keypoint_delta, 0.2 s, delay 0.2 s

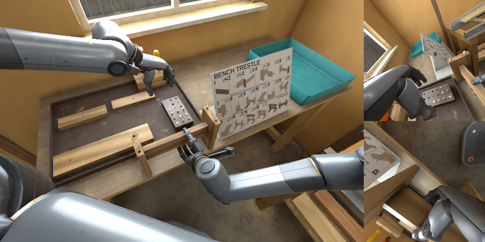R 16 553 331, -43 1 90, 1 100 0, 63, tips 17 5 124, 27 84 125, 6 85 124, -16 85 121. L -76 400 447, 5 100 -4, -77 2 -64, 65, tips 17 -7 124, 27 -87 125, 6 -89 125, -16 -90 121. Base. Camera 1498, 0 80 60, 100 0 0

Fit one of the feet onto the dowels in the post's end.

R501505499501517500500487499t505551487i501477497m497486498r496494500 L428499548529499478463501536t500502500i500499500m500500500r500500500 B500500500
